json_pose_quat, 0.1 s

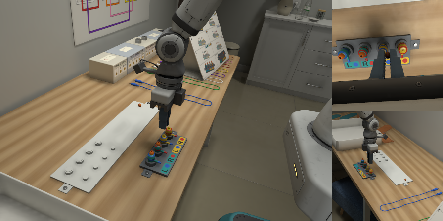R 509 48 75, 0 -1 -100, -8 -100 1, 8. Base. Camera 375 597 464, 20 -83 -52, -95 -29 10
{"arm": {"position": [0.509, 0.048, 0.075], "rotation": [0.005, 0.999, -0.041, 0.000], "gripper": 0.008}, "base": [0.000, 0.000, 0.000]}

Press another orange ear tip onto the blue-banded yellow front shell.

{"arm": {"position": [0.503, 0.058, 0.070], "rotation": [0.002, 0.999, -0.041, 0.000], "gripper": 0.007}}
